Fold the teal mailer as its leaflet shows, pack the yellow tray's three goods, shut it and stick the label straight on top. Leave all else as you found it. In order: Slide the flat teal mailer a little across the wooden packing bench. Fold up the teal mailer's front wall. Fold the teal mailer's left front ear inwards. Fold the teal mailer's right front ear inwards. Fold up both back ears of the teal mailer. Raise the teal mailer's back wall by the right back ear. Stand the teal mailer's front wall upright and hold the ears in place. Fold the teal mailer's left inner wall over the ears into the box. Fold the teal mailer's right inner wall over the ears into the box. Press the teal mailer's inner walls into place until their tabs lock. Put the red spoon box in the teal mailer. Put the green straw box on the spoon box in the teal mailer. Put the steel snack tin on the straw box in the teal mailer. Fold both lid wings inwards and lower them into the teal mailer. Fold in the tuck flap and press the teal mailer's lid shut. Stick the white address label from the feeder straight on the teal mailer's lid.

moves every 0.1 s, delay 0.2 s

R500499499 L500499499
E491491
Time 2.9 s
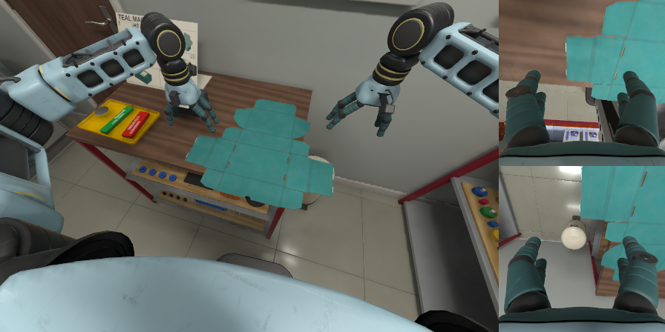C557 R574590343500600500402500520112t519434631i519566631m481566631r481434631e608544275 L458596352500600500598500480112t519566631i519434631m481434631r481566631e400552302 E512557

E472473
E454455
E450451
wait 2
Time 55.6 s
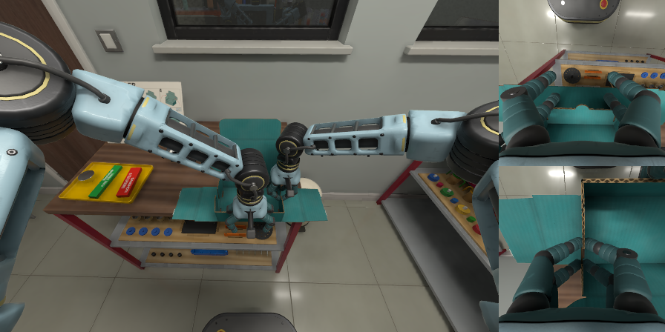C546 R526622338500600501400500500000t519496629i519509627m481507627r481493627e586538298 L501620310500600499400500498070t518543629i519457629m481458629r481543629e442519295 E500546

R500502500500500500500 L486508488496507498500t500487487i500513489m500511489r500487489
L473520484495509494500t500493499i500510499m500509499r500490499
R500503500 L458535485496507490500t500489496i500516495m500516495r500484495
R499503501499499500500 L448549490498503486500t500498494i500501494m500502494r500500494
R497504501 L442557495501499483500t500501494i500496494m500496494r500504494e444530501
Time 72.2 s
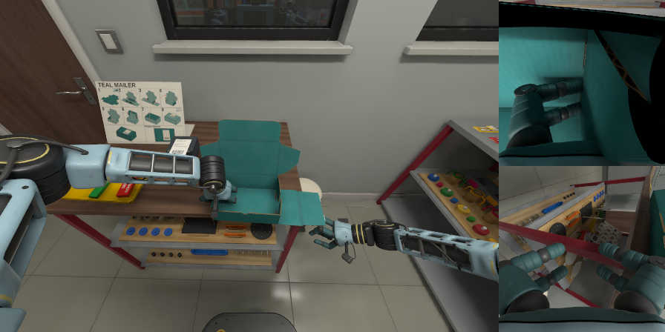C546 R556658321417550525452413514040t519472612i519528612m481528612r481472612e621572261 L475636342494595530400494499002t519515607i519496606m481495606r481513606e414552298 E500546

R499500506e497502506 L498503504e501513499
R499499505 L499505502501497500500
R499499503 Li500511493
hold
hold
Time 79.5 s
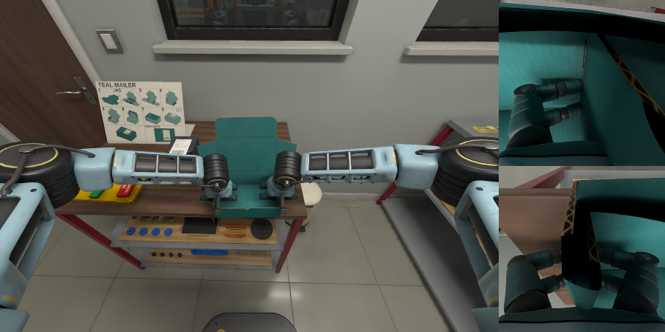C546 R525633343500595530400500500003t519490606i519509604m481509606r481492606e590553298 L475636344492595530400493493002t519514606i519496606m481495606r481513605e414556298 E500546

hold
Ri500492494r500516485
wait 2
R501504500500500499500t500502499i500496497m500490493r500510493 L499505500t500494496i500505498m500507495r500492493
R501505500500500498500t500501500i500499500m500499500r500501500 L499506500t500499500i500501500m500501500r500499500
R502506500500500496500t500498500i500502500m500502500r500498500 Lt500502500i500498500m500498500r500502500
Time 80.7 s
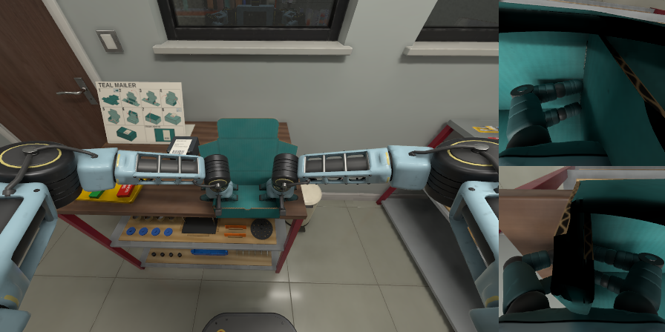C545 R526635344505595530400505500016t519484607i519515605m481515606r481485606e587554300 L475637344491595530401493493013t519521607i519492604m481487607r481518606e415556299 E500546

R502511501502500496500i500501502 L499510501t500498501i500483506m500499501
R501511501502500498500t500499501 L499510501t500498501i500483507
R499508501502500503500 L499508501t500499501i500483508
R497505500501500507500 L499505501i500482509m500500501r500500501
R496503500501500509500i500500502 L499503501i500482510
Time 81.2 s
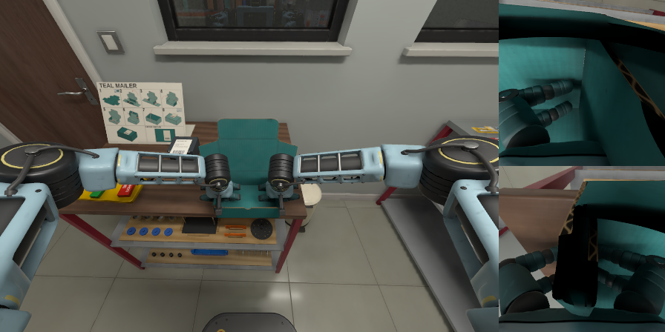C545 R526636345510595530401510500026t519479609i519521608m481521609r481479609e586554301 L475637345491595529401493493023t519521609i519482604m481479608r481521608e416557300 E500546

R496502500501500508500 Lt500500501i500482510
L499503501i500482511
Li500482511
Li500482512
Ri500500499 Lt500500499
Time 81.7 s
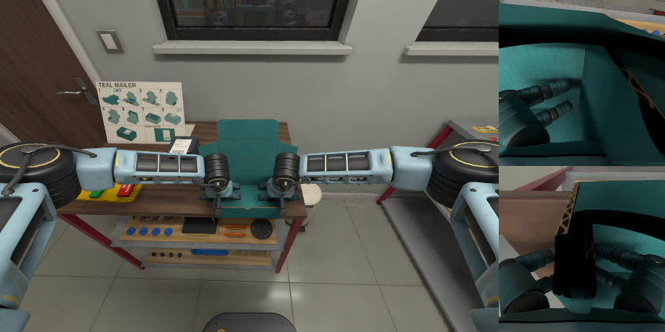C545 R525635344501596529400501500026t519479609i519521610m481521609r481479609e589554299 L475636344491595530400493493025t519521610i519479605m481479609r481521609e415556299 E500546

hold
Li500484511
Li500485510
Li500486510
Li500488509
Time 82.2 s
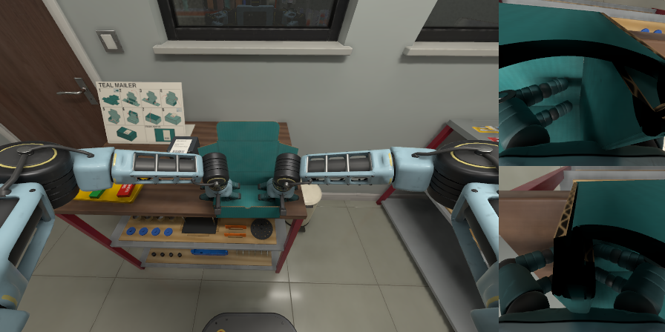C545 R525635344500596530400500500026t519479609i519521609m481521609r481479609e589555299 L475635344493595530400495493029t519521609i519476609m481479609r481521609e414556298 E500546

hold
L498506500i500489509
L498498500i500490509
L498486499501501501500
L498467495501503500500i500492507
L500449491500505498500
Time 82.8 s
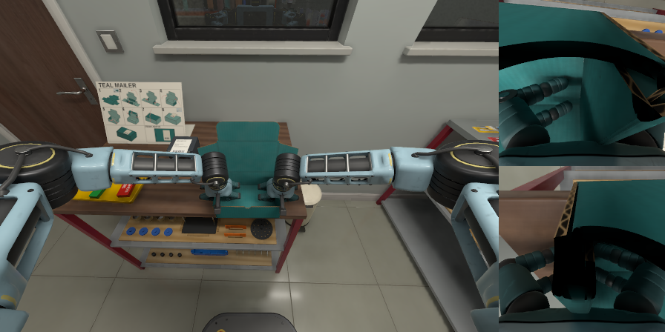C546 R525635344500596530400500500026t519479609i519521609m481521609r481479609e590555299 L475634344493595529400495493030t519521609i519475613m481479609r481521609e413555298 E500546

L500436487499506496500i500507495
L500439488499506495500i500510492
L500458492i500509492
L500478495i500505495
hold
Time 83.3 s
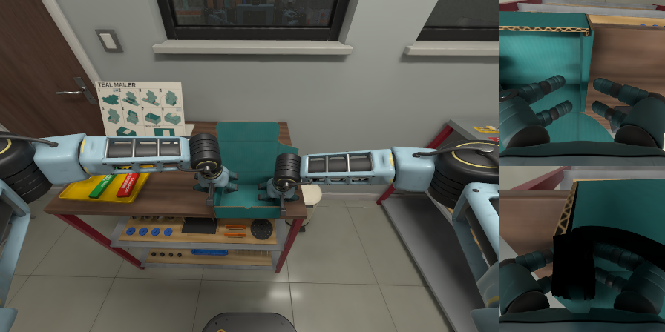C546 R525635343500595530400500500026t519479609i519521609m481521609r481479609e590554298 L475615340499595530400499500029t519521609i519475613m481479609r481521609e406547293 E500546

hold
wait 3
L499500500
hold
hold
hold
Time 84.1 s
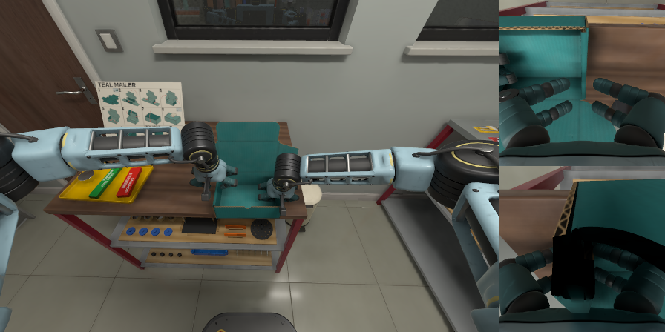C546 R525635343500596530400500500026t519479609i519521609m481521609r481479609e590554298 L475611340500596529400500501026t519521609i519478609m481479609r481521609e406546293 E500546

hold
Lt500501501i500500501m500499501r500501501
Lt500509510i500492510m500491510r500508510
Lt500523520i500476520m500476520r500524520
Lt500536520i500467520m500467520r500533520
Lt500534511i500465512m500465512r500535512
Li500479504m500478504r500521504
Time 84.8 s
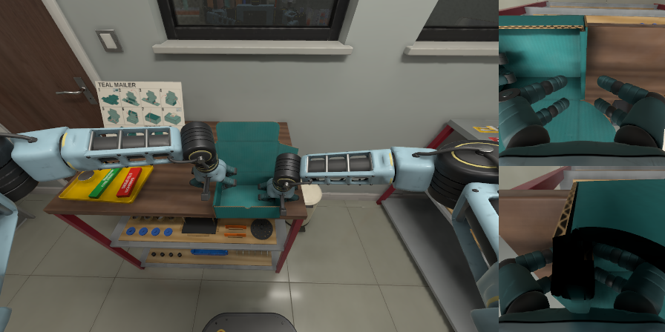C546 R525635343500596530400500500026t519479609i519521609m481521609r481479609e590554298 L475612340500596529400500501057t519537625i519464624m481465624r481536624e406546293 E500546

Lt500509499i500487500m500487500r500513500
hold
hold
E505500
E525500
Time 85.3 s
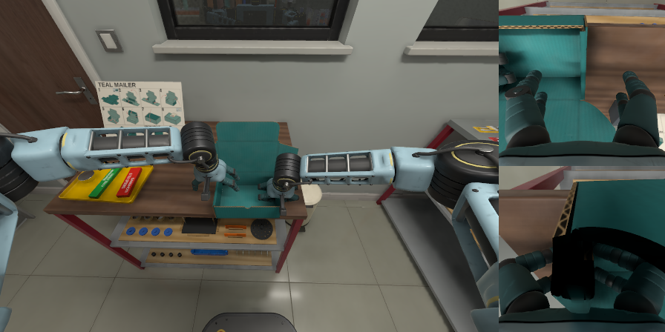C546 R525635343500596529400500500026t519479609i519521609m481521609r481479609e590554298 L475612340500596529400500501112t519566631i519434631m481434631r481566631e406546293 E500546

E553500
E575500
E575500
R500503499501500500500 E554500
hold
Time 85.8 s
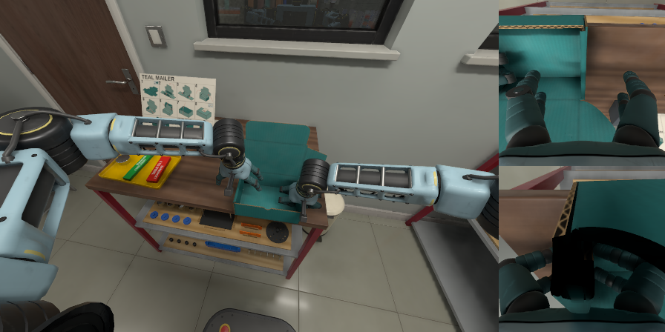C546 R552635334508596528403500525026t519479609i519521609m481521609r481479609e604554274 L502612343507596528403500525112t519566631i519434631m481434631r481566631e424546314 E514546

hold
hold
hold
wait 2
R500495499t500496501i500504501m500504501r500496501 L492499502499500501500t500494500i500506500m500506500r500494500
R500485499 L483498506498499501500t500488500i500512500m500512500r500488500
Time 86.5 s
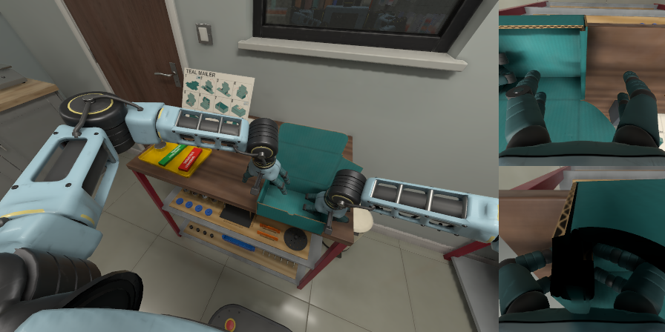C546 R562635329510596528406500535026t519479609i519521609m481521609r481479609e607554264 L513612342510596527406500535112t519566631i519434631m481434631r481566631e433546322 E520546

R498468496t500497500e504482495 L470496512496499501500t500488500i500512500r500489500
R496451492m500501500 L459495516495498502500t500488500i500511500m500510500r500490500
R495440490i500501500 L452495519494499502500t500488500i500511500m500510500r500490500e466498488
R496437488500498500500 L449495520494498502500t500488500i500511500m500510500r500490500e467500487
R504448485498489500500 L449495521494498502500t500488500i500511500m500510500r500490500e468500486
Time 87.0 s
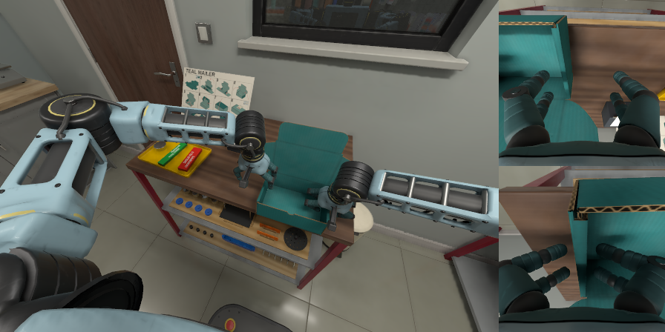C546 R561622327511595529406500535033t519475609i519525610m481525609r481475609e609547261 L502610347508597523406500534082t519548631i519450631m481449632r481551632e423546319 E520546

R511460481496477499500 L450495521494498503500t500495500i500511500m500510500r500490500e471501486
R518471478495468499500 L450495520494498503500t500495500i500504500m500510500r500490500
R520475477495463498500 L450495520494499503500i500504500m500504500r500496500
R521477477495462498500 L450495520494498503500i500504500m500504500r500496500
R521477477494461498500 L449495521494498503500t500497499i500505499m500504499r500496499
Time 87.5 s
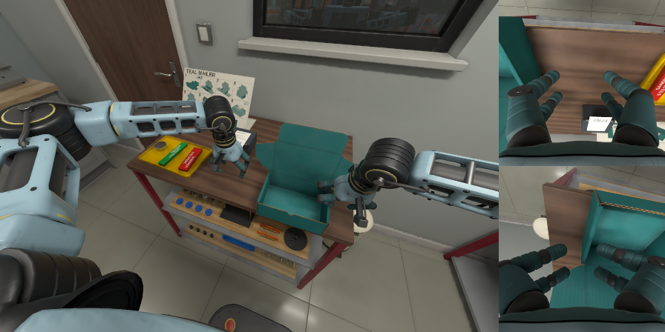C546 R565606320504596527400502507034t519475609i519525610m481525609r481475610e616541251 L482609355505599514405500532059t519536631i519461632m481462632r481538632e411547313 E520546

R521478477494461499500 L449495520494498503500t500492499i500512498m500512498r500488498
R521478477494461499500 L449495521494498502500t500501500i500501500m500501500r500499500
R521478477494462499500 L450495520494498502500t500502500m500498500r500502500
R521478477494462498500 L451495520494499503500
R521478477494462498500 L457496517495499503500t500501500
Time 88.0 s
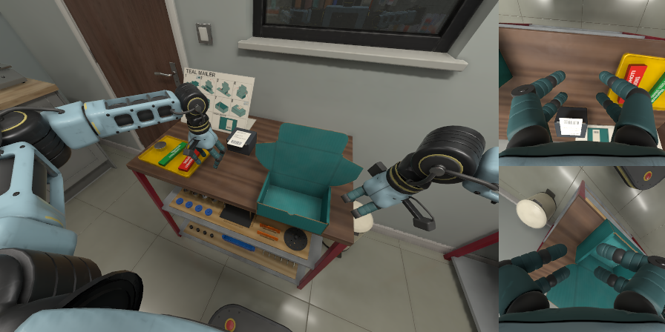C546 R573598311493598519410502456034t519475609i519525610m481525609r481475610e622542239 L462607363502600506404501529050t519534631i519467631m481467631r481533631e404548308 E520546

R520478477494462498500 L466496513496499502500
R520478477494462498500 L479498508
R520478478494463498500e502495489 L489498504
R518481481495467499500
R514485485496474499500
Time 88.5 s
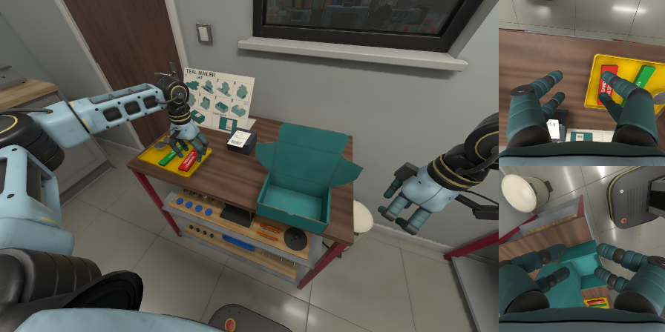C546 R581589302489599507444499417034t519475609i519525610m481525609r481475610e624541232 L449606368500600500404500528053t519535631i519466631m481465631r481535631e403549307 E520546

R509491490497483500500
hold
hold
hold
hold
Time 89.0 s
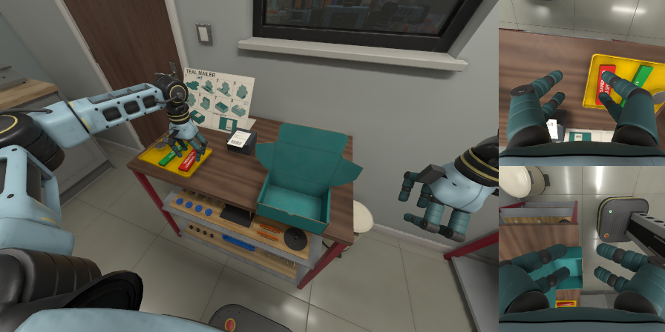C546 R585585299488599500466496406034t519475609i519525610m481525609r481475610e624541230 L449606369500600500404500528053t519535631i519465631m481465631r481535631e403549307 E520546

hold
hold
hold
R500500498 L500499498
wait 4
B503503500
B512512500
B523524500
R498500503500500499500 B532533500
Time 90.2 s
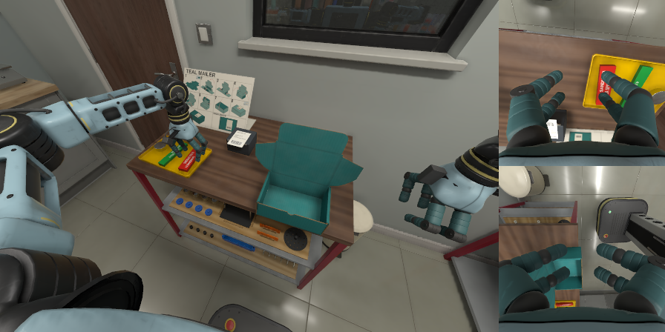C545 R585585299488599500466496406034t519475609i519525610m481525609r481475610e623541232 L449605369500600500404500528053t519535631i519465631m481465631r481535631e402549309 E520546

L496504504499500500500 B535536500
L498501501 B531532500
B521523500
B509510500
hold
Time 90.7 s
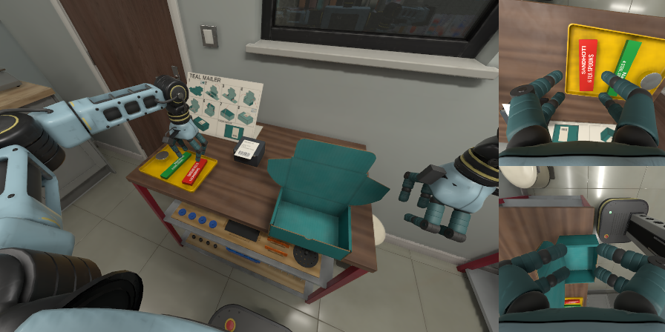C546 R585586298489599500466496406034t519475609i519525610m481525609r481475610e625540228 L449607368500600499404500528053t519535631i519465631m481465631r481535631e403548306 E520546

hold
hold
hold
hold
hold
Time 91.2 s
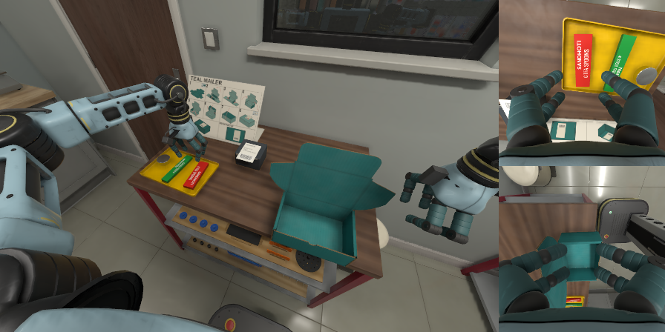C546 R585585298489599501466497406034t519475609i519525610m481525609r481475610e624541230 L449605369499600500404499528053t519535631i519465631m481465631r481535631e402549308 E520546

hold
hold
hold
hold
E497500
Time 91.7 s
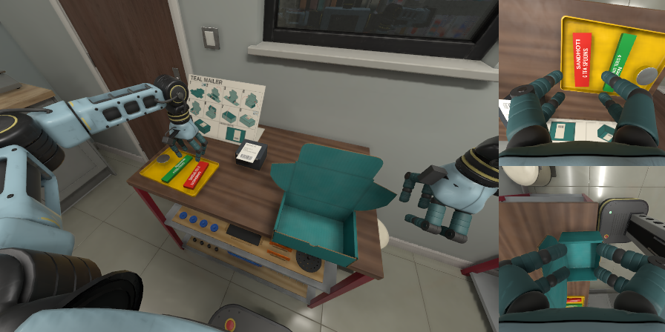C546 R585585298489599501466497406034t519475609i519525610m481525609r481475610e624541230 L449606368500600500404500528053t519535631i519465631m481465631r481535631e403549307 E520546

E481503
E458508
E441512
E445511
hold
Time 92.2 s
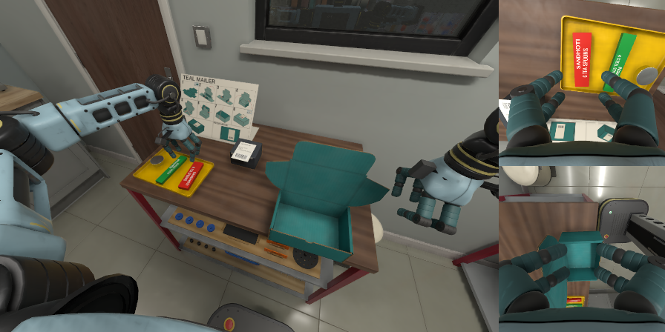C547 R579585306489599499474497403034t519475609i519525610m481525609r481475610e624540241 L436605363500600500402500519053t519535631i519465631m481465631r481535631e396548298 E515547

hold
hold
hold
hold
hold
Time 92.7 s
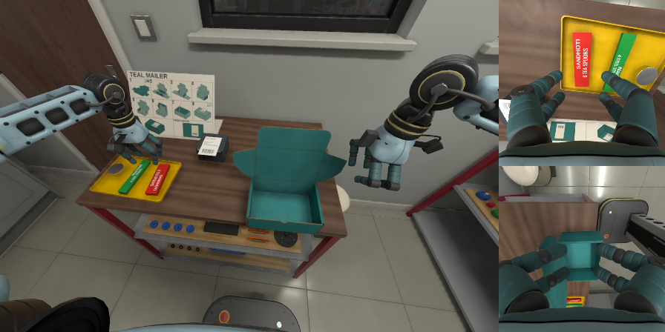C548 R566585318489599498490497401034t519475609i519525610m481525609r481475610e621540261 L416605352500600500400500503053t519535631i519465631m481465631r481535631e387548281 E506549

hold
L501513499t500498500i500503500m500503500r500497500
L501527500t500493500i500510499m500510499r500490499
L501540500t500497500i500504499m500504500r500496500
L501542500t500500501i500499500m500499500r500501500
L501531500t500502500
L501517499r500502500
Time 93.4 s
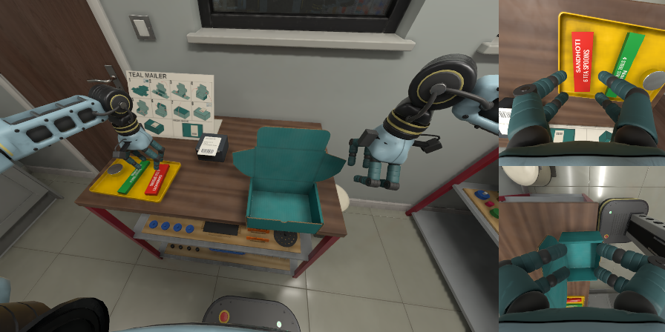C548 R566585318489599498490497401034t519475609i519525610m481525609r481475610e621540261 L417615352500600499400500503044t519531631i519470631m481470631r481530631e387550282 E506549

hold
hold
hold
hold
L499508495t500501500i500499500m500499500r500502500
L499517491
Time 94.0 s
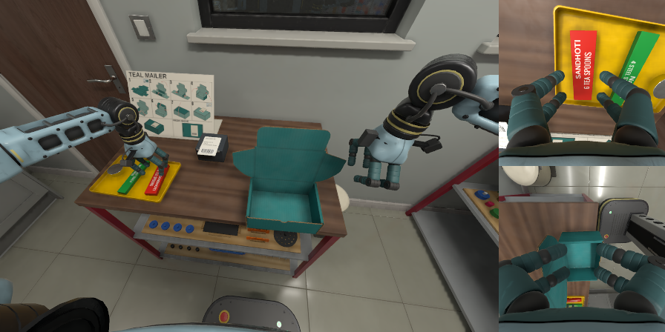C548 R566585318489599498490497401034t519475609i519525610m481525609r481475610e621540261 L417619352500600500400500503048t519532631i519468631m481468631r481532631e388552282 E506549

L499525491
L499527494i500499500
L499523497
L500517499
L500510499
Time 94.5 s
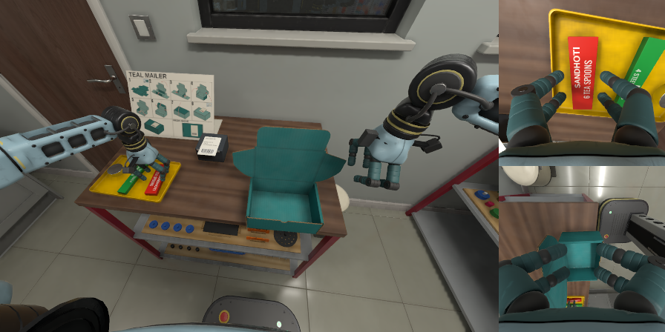C548 R566584318489599498490497401034t519475609i519525610m481525609r481475610e621540261 L416627350500600500400500503050t519533631i519467631m481467631r481533631e387554281 E506549

hold
hold
hold
hold
Lt500495500i500505500m500505500r500495500
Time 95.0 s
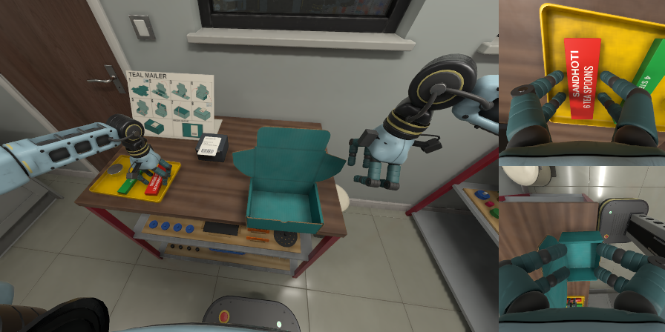C548 R566585318489599498490497401034t519475609i519525610m481525609r481475610e621540261 L416630350500600500400500503050t519533631i519467631m481467631r481534631e387555282 E506549

hold
Lt500495500i500505500m500505500r500495500
Lt500495500i500505500m500505500r500495500
Lt500495500i500505500m500505500r500495500
Lt500501500i500501500m500505500r500495500
Lt500498499i500504499m500503499r500497499
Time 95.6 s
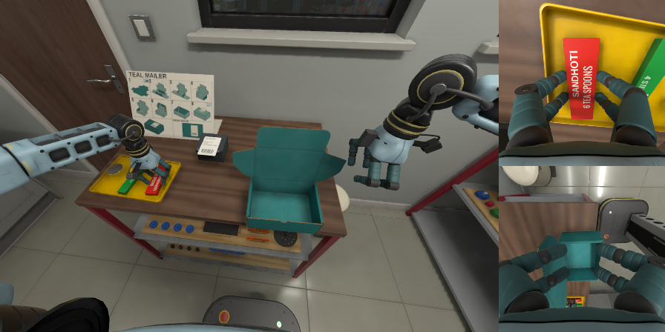C548 R566585318489599498490497401034t519475609i519525610m481525609r481475610e621540261 L416630350500600500400500503038t519526631i519472631m481473631r481527631e387555282 E506549

Lt500494499i500510498m500508498r500492498
Lt500490498i500514497m500513497r500487497
Li500514496m500513497r500487497
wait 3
L501498499
L500495499
L500490499
L500482499
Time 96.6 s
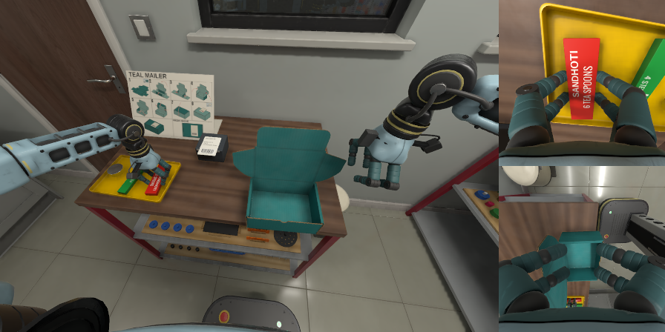C548 R566585317489599498490497401034t519475609i519525610m481525609r481475610e621540261 L416630350500600500400500503035t519525631i519474631m481474631r481526631e387555281 E506549

L500472499
L500471499
L500478499
hold
hold
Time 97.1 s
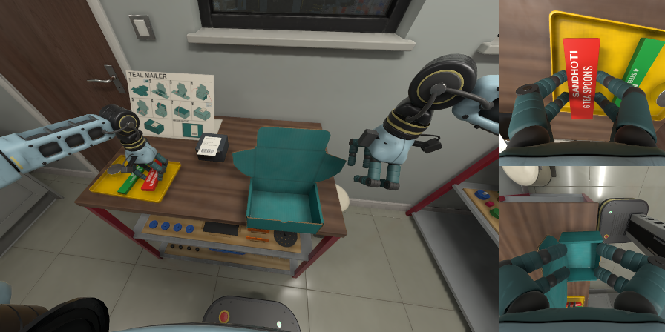C548 R566585318489599498490497401034t519475609i519525610m481525609r481475610e621540261 L416622350500600500400500503035t519526631i519474631m481474631r481526631e386553280 E506549

hold
hold
L506491497500506500500
L513482495500513500500
L524471491500524500500e501489500
L533465487500533500500
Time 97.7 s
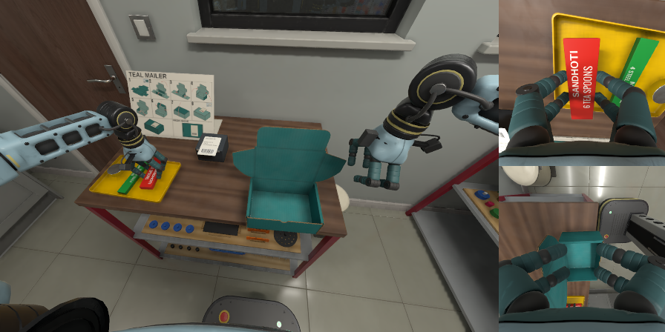C548 R566585317489599498490497401034t519475609i519525610m481525609r481475610e621540261 L417620349500600500400500506035t519526631i519474631m481474631r481526631e386552280 E506549

L543469483500539500500
L550478479500542500500
L555487476500542500500
L557492474500542499500
L558495473500542499500
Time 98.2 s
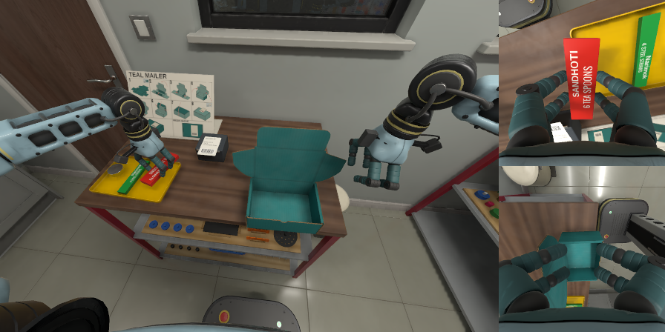C548 R566585318489599498490497401034t519475609i519525610m481525609r481475610e621540261 L432609344499600500413499550035t519525631i519474631m481474631r481526631e388549282 E506549

L559496473499542500500
L559496473499543500500e523494524
L560496473499542500500e525494525
L559496473500542499500e528493525
L560496473500541499500
